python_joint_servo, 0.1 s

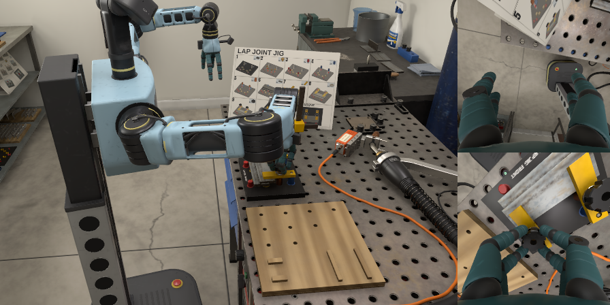R joints 102 35 -105 100 -81 81 -162, 471 -117 85, 0 0 -100, 72 70 -1, 17, tips 19 -16 130, 19 16 130, -19 15 129, -19 -16 130. L joints 3 105 9 109 -71 96 -69, 387 418 207, 0 0 -100, 0 -100 0, 112, tips 19 66 131, 19 -66 131, -19 -66 131, -19 66 131. Torso joints 671. Base. Camera 47 -1071 777, 22 82 -53, 96 -27 -1
right.servo_j([1.783, 0.612, -1.835, 1.739, -1.420, 1.407, -2.820])
right.gripper.move(0.017)
right.move_thumb(0.019, -0.016, 0.130)
right.move_index(0.019, 0.016, 0.130)
right.move_middle(-0.019, 0.015, 0.129)
right.move_ring(-0.019, -0.016, 0.130)
left.servo_j([0.056, 1.840, 0.156, 1.903, -1.245, 1.677, -1.207])
left.gripper.move(0.112)
left.move_thumb(0.019, 0.066, 0.131)
left.move_index(0.019, -0.066, 0.131)
left.move_middle(-0.019, -0.066, 0.131)
left.move_ring(-0.019, 0.066, 0.131)
torso.move(0.671)
base.move(0.000, 0.000, 0.000)

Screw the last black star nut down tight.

right.servo_j([1.786, 0.613, -1.834, 1.737, -1.416, 1.406, -2.765])
right.gripper.move(0.001)
right.move_thumb(0.018, -0.006, 0.126)
right.move_index(0.019, -0.001, 0.122)
right.move_middle(-0.019, 0.002, 0.124)
right.move_ring(-0.019, 0.000, 0.123)
